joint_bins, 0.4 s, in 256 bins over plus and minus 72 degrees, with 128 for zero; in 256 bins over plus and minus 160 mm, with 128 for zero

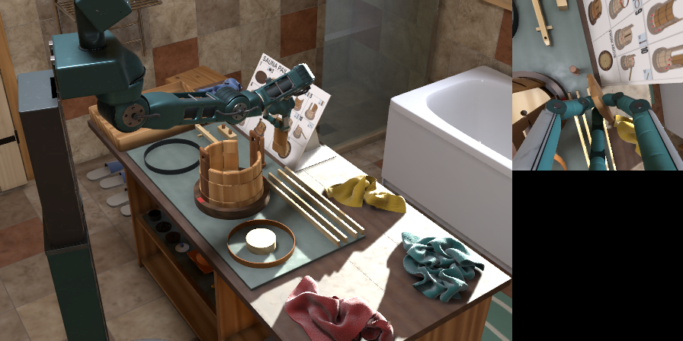R joints -20 66 34 44 -112 51, 603 304 1055, 14 30 -94, 90 -43 0, 11, tips 0 -12 150, 15 9 152, -10 6 150. Torso joints 735. Base. Camera -20 -1516 2184, 23 79 -56, 96 -29 -1

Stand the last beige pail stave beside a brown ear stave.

119 132 116 117 125 79 1 129 127 129 127 128 128 128 129 128 128 128 128 128
